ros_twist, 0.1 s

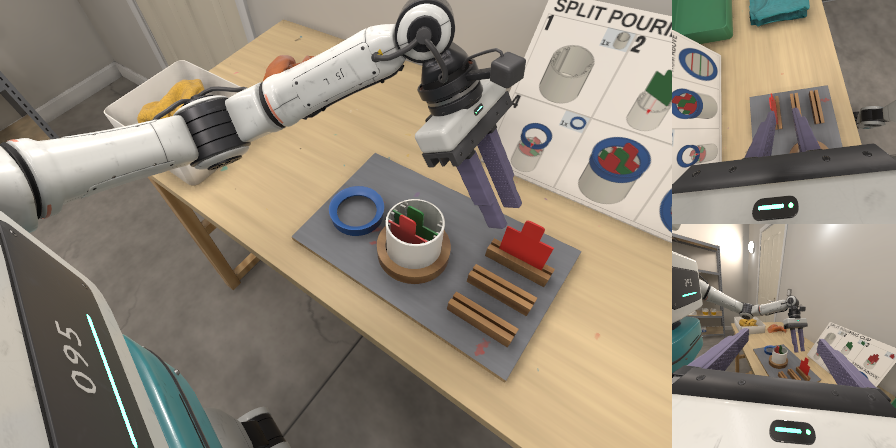R 374 -272 1163, 31 95 -7, 95 -31 1, 128. L 583 16 961, 11 -52 -84, -97 -23 1, 32. Base. Camera 243 -159 1424, 27 53 -80, 80 -59 -12

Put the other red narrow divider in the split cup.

right_twist: {linear: {x: 0.000, y: 0.000, z: 0.000}, angular: {x: 0.00, y: 0.00, z: 0.00}}
right_gripper: {position: 0.128}
left_twist: {linear: {x: 0.086, y: -0.083, z: -0.011}, angular: {x: 0.00, y: 0.00, z: 0.00}}
left_gripper: {position: 0.032}
cmd_vel: {linear: {x: 0.000, y: 0.000}, angular: {z: 0.00}}
